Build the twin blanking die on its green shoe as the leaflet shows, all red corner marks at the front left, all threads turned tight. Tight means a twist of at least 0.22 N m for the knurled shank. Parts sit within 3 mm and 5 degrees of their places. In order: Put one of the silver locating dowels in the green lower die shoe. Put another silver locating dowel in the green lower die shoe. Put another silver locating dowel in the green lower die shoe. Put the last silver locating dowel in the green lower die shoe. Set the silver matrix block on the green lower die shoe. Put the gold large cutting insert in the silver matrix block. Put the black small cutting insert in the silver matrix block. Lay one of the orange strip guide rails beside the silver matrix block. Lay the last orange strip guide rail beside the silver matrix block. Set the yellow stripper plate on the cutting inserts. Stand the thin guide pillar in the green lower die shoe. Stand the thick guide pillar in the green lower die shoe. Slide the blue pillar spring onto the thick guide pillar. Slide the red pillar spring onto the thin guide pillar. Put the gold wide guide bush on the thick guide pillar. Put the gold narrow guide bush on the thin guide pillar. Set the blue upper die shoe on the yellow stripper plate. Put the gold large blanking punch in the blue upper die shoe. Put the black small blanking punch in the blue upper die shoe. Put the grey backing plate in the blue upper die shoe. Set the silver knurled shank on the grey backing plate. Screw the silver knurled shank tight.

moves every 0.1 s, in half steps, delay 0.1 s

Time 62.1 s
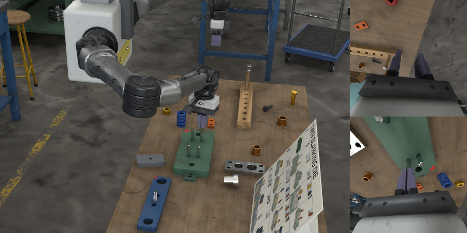C529 R532728643500600500409500541000e482669579 L552702773500600500516500599033e518662847

R500502500
R500506500
R500512500
R496516502
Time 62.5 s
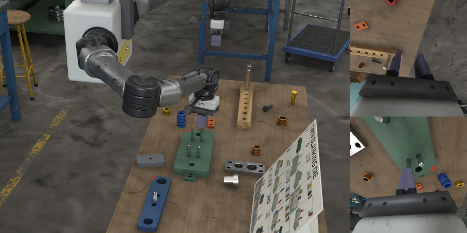C529 R532729643500600500409500541000e482669579 L552702773500600500516500599033e518662847

R490518502
R489520501
R488530503
R490534502
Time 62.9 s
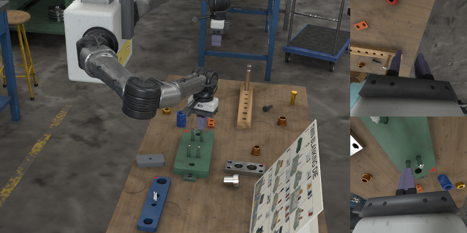C529 R531730643501600500409501541000e482670579 L552702773500600500516500599033e518662847

R490538502
R485542503
R481540505
R479536504
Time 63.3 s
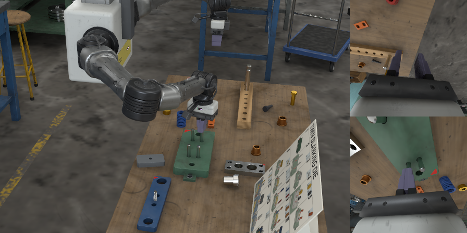C529 R532733643502600500409502541000e482672579 L552702773500600500516500599033e518662847

hold
hold
R488520503
R496504502
